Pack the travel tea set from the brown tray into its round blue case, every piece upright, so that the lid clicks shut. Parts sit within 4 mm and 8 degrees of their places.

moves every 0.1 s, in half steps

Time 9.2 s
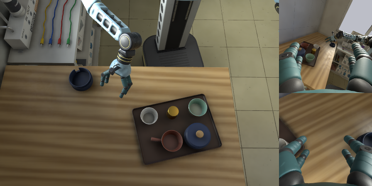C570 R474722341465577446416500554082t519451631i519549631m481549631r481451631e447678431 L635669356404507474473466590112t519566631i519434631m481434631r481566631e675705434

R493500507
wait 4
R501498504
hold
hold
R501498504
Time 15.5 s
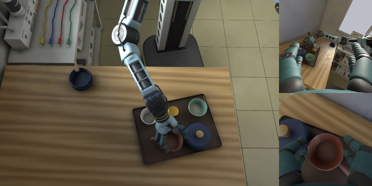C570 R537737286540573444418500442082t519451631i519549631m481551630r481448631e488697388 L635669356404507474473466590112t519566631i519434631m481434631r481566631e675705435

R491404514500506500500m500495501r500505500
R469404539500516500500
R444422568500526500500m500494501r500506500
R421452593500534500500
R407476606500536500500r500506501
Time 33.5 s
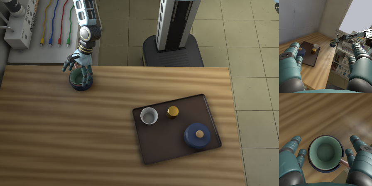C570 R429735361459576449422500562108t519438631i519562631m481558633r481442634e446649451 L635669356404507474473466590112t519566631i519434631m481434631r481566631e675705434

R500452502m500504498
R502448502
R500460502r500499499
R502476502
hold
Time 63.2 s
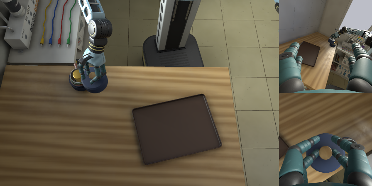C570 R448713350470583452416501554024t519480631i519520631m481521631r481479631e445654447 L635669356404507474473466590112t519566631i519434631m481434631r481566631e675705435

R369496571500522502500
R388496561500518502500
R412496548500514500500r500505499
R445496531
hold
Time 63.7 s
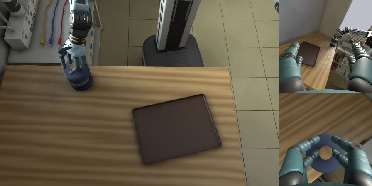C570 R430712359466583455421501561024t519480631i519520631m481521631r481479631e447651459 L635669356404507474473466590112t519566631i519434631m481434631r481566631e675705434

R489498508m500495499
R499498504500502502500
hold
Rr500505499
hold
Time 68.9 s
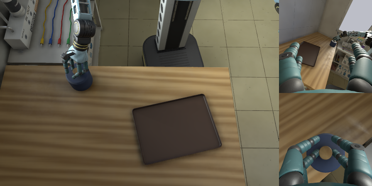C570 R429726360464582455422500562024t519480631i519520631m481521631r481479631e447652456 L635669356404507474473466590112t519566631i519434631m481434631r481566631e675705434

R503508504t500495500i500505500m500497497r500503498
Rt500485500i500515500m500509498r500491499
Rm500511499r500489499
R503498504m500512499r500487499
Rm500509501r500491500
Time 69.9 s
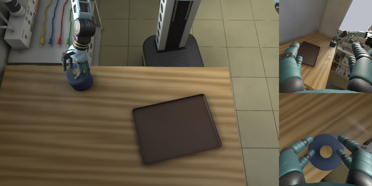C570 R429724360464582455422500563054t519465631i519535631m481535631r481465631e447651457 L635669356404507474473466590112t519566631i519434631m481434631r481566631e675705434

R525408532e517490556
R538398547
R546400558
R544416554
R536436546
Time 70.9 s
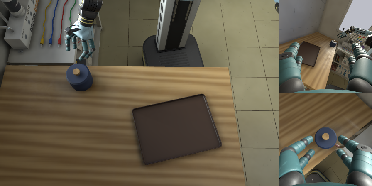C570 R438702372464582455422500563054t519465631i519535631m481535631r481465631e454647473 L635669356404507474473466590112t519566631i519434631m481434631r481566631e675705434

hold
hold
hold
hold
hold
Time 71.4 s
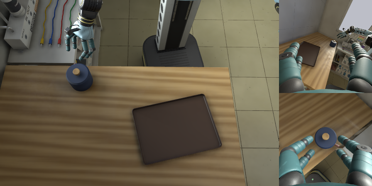C570 R439702372464582455422500563054t519465631i519535631m481535631r481465631e454647473 L635669356404507474473466590112t519566631i519434631m481434631r481566631e675705434

done
